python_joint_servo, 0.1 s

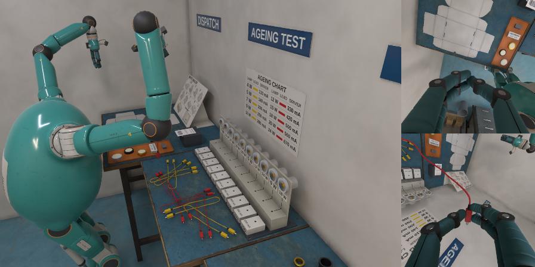R joints 99 72 1 92 109 -98 -24, 406 -225 652, 51 75 -42, -24 59 77, 6, tips 0 -12 145, 12 12 146, -12 12 146. L joints 21 131 8 75 -52 112 -91, 330 511 467, 0 0 -100, 0 -100 0, 0, tips 0 6 145, 12 -3 146, -12 -3 146. Torso joints 461. Base. Camera -40 -1202 824, 47 76 -45, 84 -54 -3
right.servo_j([1.727, 1.250, 0.016, 1.601, 1.898, -1.718, -0.422])
right.gripper.move(0.006)
right.move_thumb(0.000, -0.012, 0.145)
right.move_index(0.012, 0.012, 0.146)
right.move_middle(-0.012, 0.012, 0.146)
left.servo_j([0.369, 2.290, 0.132, 1.301, -0.909, 1.957, -1.590])
left.gripper.move(0.000)
left.move_thumb(0.000, 0.006, 0.145)
left.move_index(0.012, -0.003, 0.146)
left.move_middle(-0.012, -0.003, 0.146)
torso.move(0.461)
base.move(0.000, 0.000, 0.000)

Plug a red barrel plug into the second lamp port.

right.servo_j([1.711, 1.252, 0.024, 1.605, 1.899, -1.715, -0.428])
right.gripper.move(0.000)
right.move_thumb(0.000, -0.005, 0.142)
right.move_index(0.012, 0.006, 0.144)
right.move_middle(-0.012, 0.007, 0.144)
left.move_thumb(0.000, 0.004, 0.144)
left.move_index(0.012, -0.002, 0.146)
left.move_middle(-0.012, -0.002, 0.146)
